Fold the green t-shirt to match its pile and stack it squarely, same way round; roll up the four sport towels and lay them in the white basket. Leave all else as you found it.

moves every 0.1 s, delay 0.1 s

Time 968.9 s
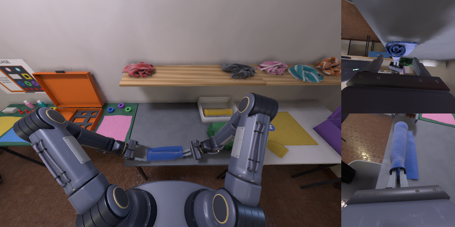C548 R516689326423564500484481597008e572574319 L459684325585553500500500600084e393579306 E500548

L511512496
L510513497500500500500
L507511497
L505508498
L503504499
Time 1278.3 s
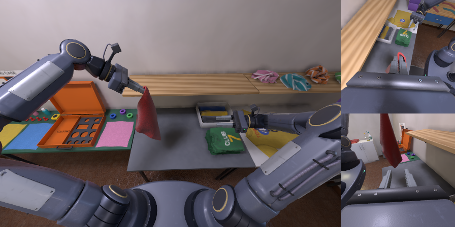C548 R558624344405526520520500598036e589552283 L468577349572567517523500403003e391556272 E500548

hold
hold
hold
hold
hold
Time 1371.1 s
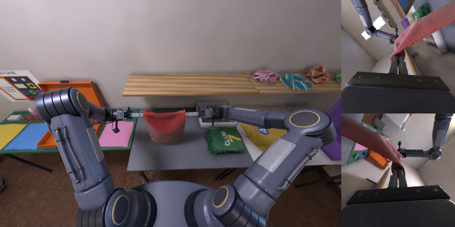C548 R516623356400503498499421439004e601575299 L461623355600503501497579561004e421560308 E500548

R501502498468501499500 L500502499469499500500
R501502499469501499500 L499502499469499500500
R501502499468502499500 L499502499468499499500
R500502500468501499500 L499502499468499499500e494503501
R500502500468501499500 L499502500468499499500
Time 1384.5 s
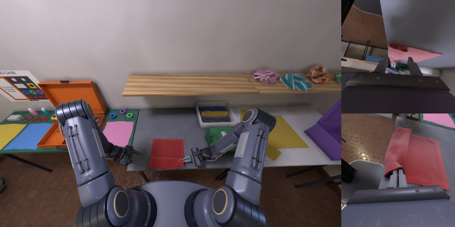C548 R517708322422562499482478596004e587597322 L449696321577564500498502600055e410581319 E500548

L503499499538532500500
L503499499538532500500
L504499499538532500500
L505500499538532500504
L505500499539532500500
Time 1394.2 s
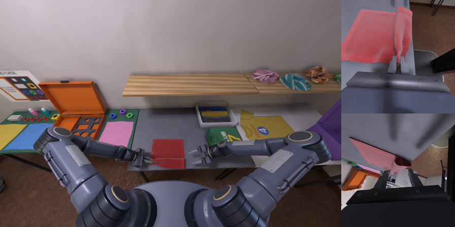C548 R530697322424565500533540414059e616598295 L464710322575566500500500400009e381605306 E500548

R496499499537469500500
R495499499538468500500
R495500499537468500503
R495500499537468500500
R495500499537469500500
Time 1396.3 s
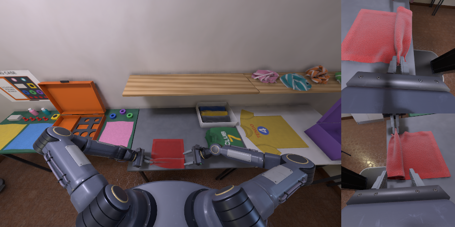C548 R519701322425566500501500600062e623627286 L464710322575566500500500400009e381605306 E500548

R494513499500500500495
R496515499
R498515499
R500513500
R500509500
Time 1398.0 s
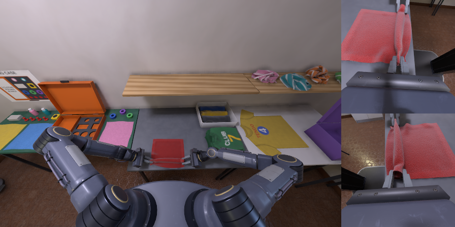C548 R517710321424565500501500600017e621634287 L464710322575566500500500400009e381605306 E500548

hold
hold
R500500500500500500491
R500500500500500500491
R500500500500500499493
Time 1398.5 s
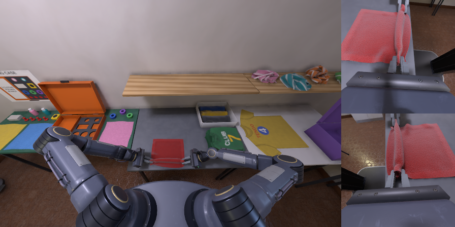C548 R517710321424565501501500600015e621634287 L464710322576566500500500400009e381605306 E500548

R500500500500500499493
R500500500500500500493
hold
hold
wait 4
R500491500501501502500 L499492500500501498500
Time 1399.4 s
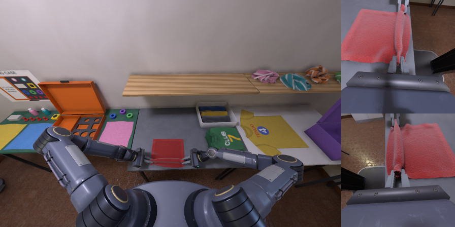C548 R517710321424565500501500600015e621634287 L464710322575566500500500400009e381605306 E500548

R499480501501502504500 L499481501500502496500
R498468504500501508500e507506480 L501468503500501492500
R498458507500500512500 L501458505500500488500
R499455509500499514500 L500456507500499486500e494483485
R499455511500499514500 L500455509500499485500
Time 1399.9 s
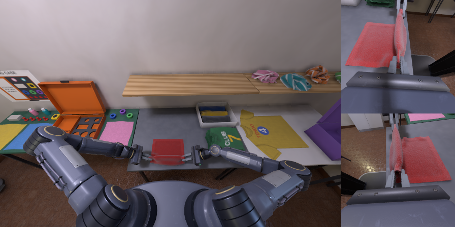C548 R517695324416555502502500600014e625637277 L463695324584555499499500400008e379596300 E500548

R499456512500499514500 L501455511500499486500
R498455513500499514500 L500455512500500486500
R498455513500500514500 L500455512500500486500
R498457512500500513500 L500456512500499487500
R499456513501500513500e496512500 L500455513501500487500
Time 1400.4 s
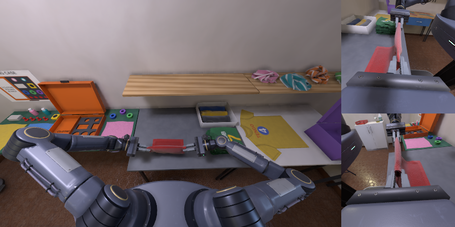C548 R516671331405532501501500600014e624642274 L464671331595532499499500400008e378590294 E500548

R499457513500500512500e496512502 L500458513501500487500
R499465510500500510500 L499466512500500490500
R500475507500500507500 L499475508500500493500
R500487503500500504500 L500486504500499496500
R500496500500500502500 L500496500500499498500
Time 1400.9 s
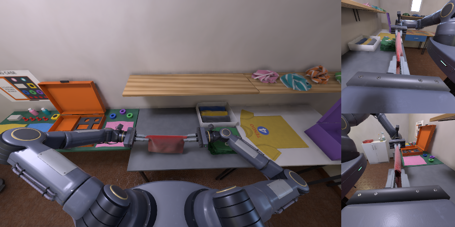C548 R516653337401515501501500600014e623645275 L464653337599515499499500400008e377587292 E500548

hold
hold
hold
hold
hold
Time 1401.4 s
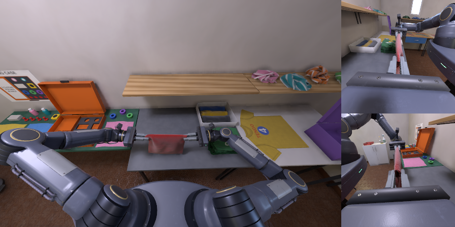C548 R515653337401514501501500600014e623646275 L464653337599514500499500400008e377587292 E500548

hold
hold
hold
hold
hold
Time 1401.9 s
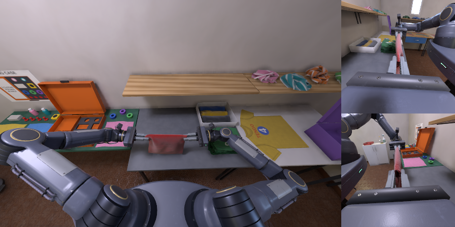C548 R515653337401514501501500600014e623646275 L464653337599514500499500400008e377587292 E500548

hold
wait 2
R501499499499500500500 L499499500499500500500
R501498500494501500500 L499498501493499500500
R500498502487502501500 L499497501487498499500
R500497503479503501500 L499496502479497499500e508492507
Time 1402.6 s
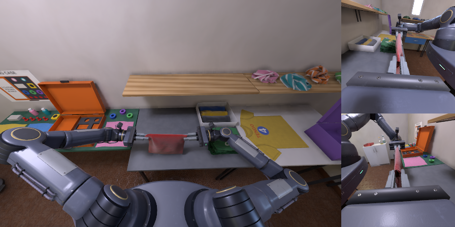C548 R516653337401514501502506600013e623645275 L464653337599515499500493400008e378587292 E500548

R501496503472504501500 L499496503471496499500
R502496503469505501500 L499496504469496499500
R501496504469505501500 L499496504469496499500
R501497504469504501495 L499497504469496499500
R501498503470504501500 L498498503469495499500
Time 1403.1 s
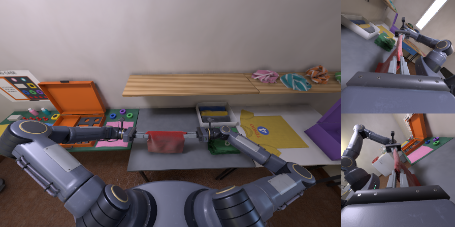C548 R516651339401513501508556582009e624636279 L464651340599513499506444418008e382583296 E500548

R501499503469504501500 L498499503469495499500
R501500503469504501500 L498499503469496499500
R501500503469504501500 L499500503469497499500
R501500503469504501500e499487506 L499501503469497499500
R501501503469504501500 L498501503468496500500
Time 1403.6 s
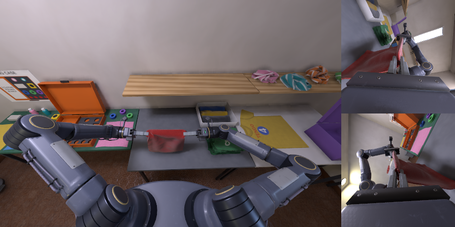C548 R516651342401511501511594531007e624625284 L464651342599511499510406469008e387580301 E500548

R501501503469503501500 L498501503468496500500
R502501502469503500500 L498501502469496499500
R501501502468504500500 L498501502469496499500
R501500502468504501500 L498501502469497499500
R502500502469503501500 L498501502468497500500
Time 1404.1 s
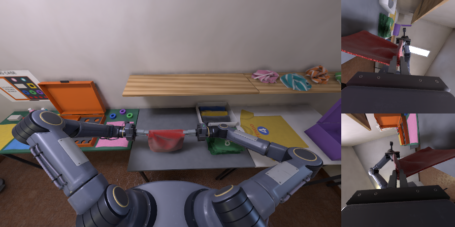C548 R515652343401510501509596472007e622616289 L463652344600510499510404527008e391580305 E500548

R502501502469503501500 L498501502468497500500
R502501501469504501500e496488506 L498501502469496500500
R502501501468503500500 L498501502468496499500
R502500501469503500500 L498501501469497499500
R501501502469503501500 L497501502469497500500
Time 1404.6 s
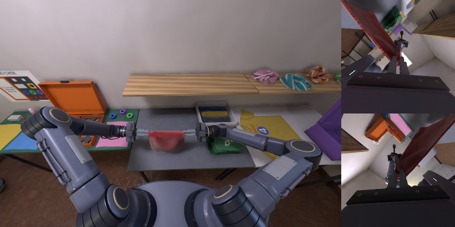C548 R516652345400509501506569427007e620610292 L463652345600508499506432573008e394579308 E500548

R502501502469503501500e495491506 L497501502469497500500
R502501503469503500500 L498501502469497499500
R502501503469503500500 L498502503468497499500
R501502503468503501500 L497502503468498500500
R502502502470502501500 L497502503470498500500
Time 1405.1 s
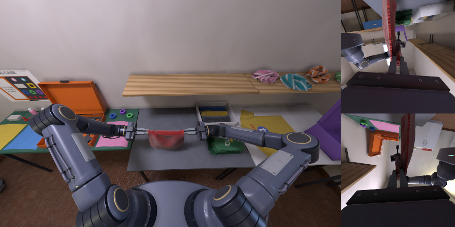C548 R516653347400508501500517401007e616603297 L463653347600507499502483599008e398579311 E500548

R502501502475502500500 L498502502475498500500
R502501501482501500500 L498501501482498500500
R502501500490501500500 L497501500490499500500
hold
L498500499
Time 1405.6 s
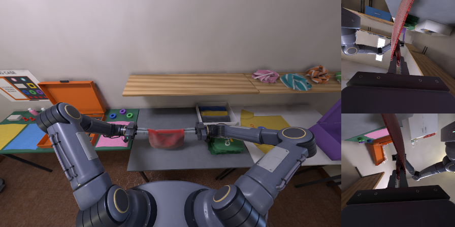C548 R516654348400507501497483402007e613600300 L463654348600506499500517598008e401580313 E500548

hold
hold
hold
hold
hold
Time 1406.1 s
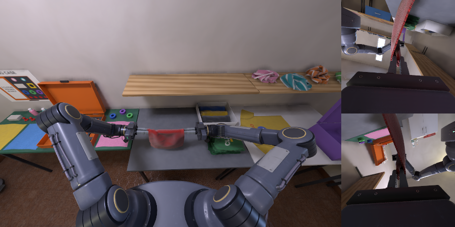C548 R516654348400507501497483402007e613600300 L463654348600506499500518598008e401580313 E500548

hold
hold
hold
hold
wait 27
R501500500493500500500 L497500500494499501500e504499503
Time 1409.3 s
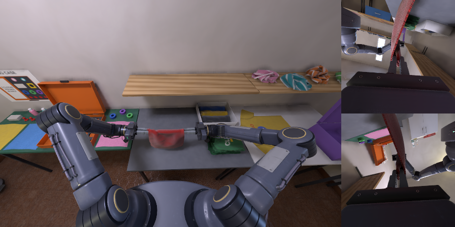C548 R516654348400507501497483402007e613600300 L463654348600506499500518598008e401580313 E500548

R501500502486500500500 L497500502486499501500
R501500504478501500500 L497501505478498500500
R502501505472502499500e492493507 L497501506472497500500
R501501506469502499500 L497501507469497500500
R501501507469502500500 L497501507468498500500
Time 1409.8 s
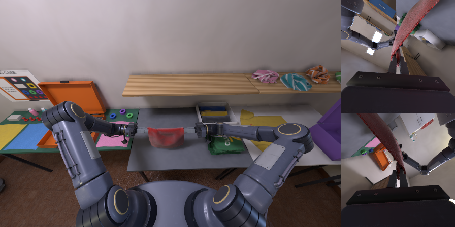C548 R515654351400507501495444417007e609597304 L463654351600507500496556583008e404580316 E500548

R502501508468502500500 L497501507468498500500
R502501507468502500500 L497502508469498501500
R501501507468502499500 L498501508468498500500
R501501507468502499500 L497501508468497500500
R501501508469502500500 L497502507469497500500
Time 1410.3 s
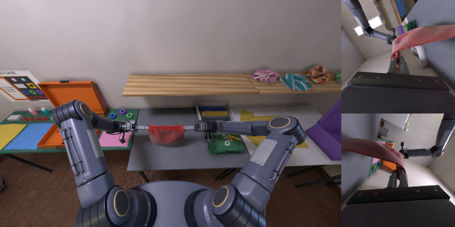C548 R515655356400508500493407464007e602593309 L463655356600507500493593536008e408581319 E500548

R501501508469502500500 L498502507469498500500
R501502508469502500500e491502509 L498501508469498500500
R501502508468502500500 L498501509468498500500
R501502508468502500500 L498502509468498500500
R501502508468502499500 L498502509468498500500
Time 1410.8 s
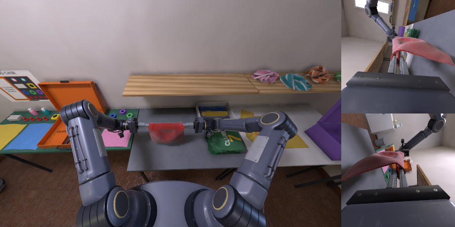C548 R515656361400507500493402521007e597592314 L462656361600507500493598479008e412584322 E500548

R501502508468502499500 L498502509468497500500
R501501508470502500500 L498502508470497500500
R501501506475502500500 L498501506475498500500e508506506
R501501504481501500500 L498501504481499500500
R501501501490500500500 L499501502490499500500
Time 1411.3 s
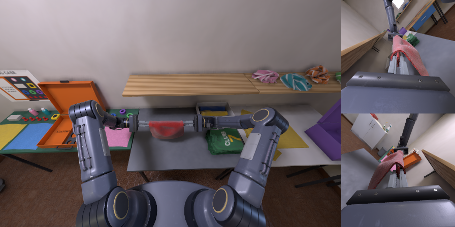C548 R515656365400507500495422562007e592592317 L462656365600507500494578437008e415586324 E500548

hold
L498500498500500500500
hold
hold
R501500498500500500500
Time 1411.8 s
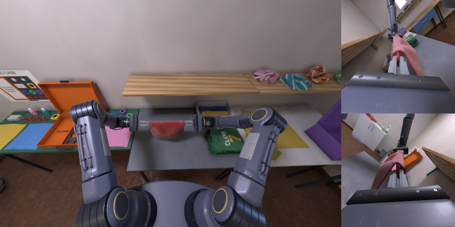C548 R515657365400507500495426567007e591592318 L462657366600507500495574433008e416586325 E500548

hold
hold
hold
hold
hold
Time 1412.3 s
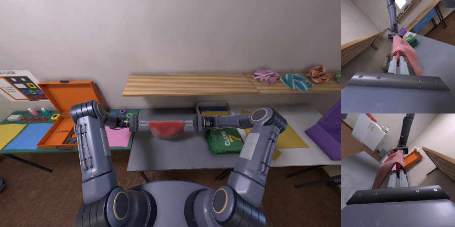C548 R515657365400507500495426567007e591592318 L462657366600507500495574433008e416586325 E500548

hold
hold
hold
hold
hold
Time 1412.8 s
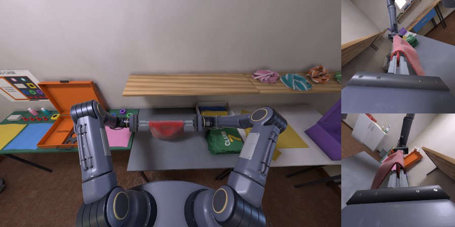C548 R515657365400507500495426567007e591592318 L462657366600507500495574433008e416586325 E500548

hold
hold
hold
R501517492497500498500 L499516492497500502500
R502534484494501496500 L500534484494500504500
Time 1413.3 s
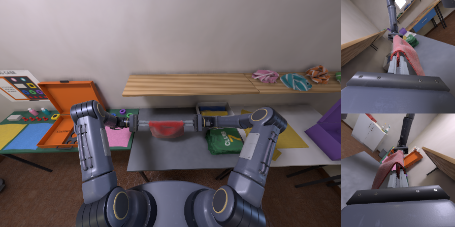C548 R515657365400508500494426567007e591592318 L462657365600508500494574433008e416586325 E500548

R502544473492502493500 L500544474492500507500
R502547464491502490500 L501547465491499511500
R502548458490501488500e504507500 L501548458490498513500
R502547456489502486500 L501547456489498514500
R502543457488503485500 L500544458488497515500
